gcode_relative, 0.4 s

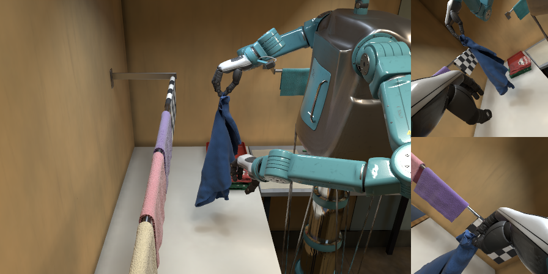R 408 -20 569, 25 1 -97, 97 1 25, 0, tips 15 42 123, 21 56 125, 4 54 124. L 352 239 385, 17 -29 -94, -47 82 -34, 37, tips 15 -21 124, 21 -73 126, 4 -73 125. Base. Camera 453 1142 986, 1 -89 -45, -100 -1 0

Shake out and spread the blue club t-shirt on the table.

T1 G91 G1 X-2.6 Y-4.6 Z-1.1 A-0.3 B0.4 C-13.1 S0.0
T2 G91 G1 X-7.6 Y-6.9 Z-13.0 A-1.7 B-1.1 C1.6 S36.8
